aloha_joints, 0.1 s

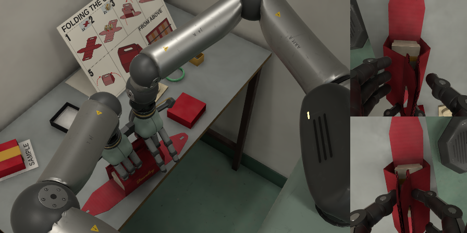R joints 113 25 -121 101 -65 16 -2, 535 -135 110, 1 1 -100, -97 23 -1, 15, tips 0 -21 144, 23 96 135, 0 11 146, -23 96 135. L joints 107 8 -113 87 -58 17 -20, 558 -48 116, 5 -19 -98, 97 -21 9, 50, tips 0 35 145, 23 -33 146, 0 -33 147, -23 -33 146. Torso joints 714. Base. Camera 101 373 1089, 34 -51 -79, -83 -55 0
[1.874, 0.139, -1.979, 1.524, -1.014, 0.292, -0.354, 0.40, 0.000, 0.035, 0.145, 0.023, -0.033, 0.146, 0.000, -0.033, 0.147, -0.023, -0.033, 0.146, 1.971, 0.441, -2.109, 1.770, -1.138, 0.273, -0.041, 0.12, 0.000, -0.021, 0.144, 0.023, 0.096, 0.135, 0.000, 0.011, 0.146, -0.023, 0.096, 0.135, 0.714, 0.000, 0.000, 0.000]

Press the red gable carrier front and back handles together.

[1.872, 0.140, -1.979, 1.525, -1.012, 0.289, -0.353, 0.40, 0.000, 0.036, 0.145, 0.023, -0.033, 0.146, 0.000, -0.033, 0.147, -0.023, -0.033, 0.146, 1.970, 0.440, -2.110, 1.770, -1.137, 0.271, -0.041, 0.00, 0.000, -0.016, 0.143, 0.023, 0.096, 0.134, 0.000, 0.007, 0.145, -0.023, 0.096, 0.135, 0.714, 0.000, 0.000, 0.000]
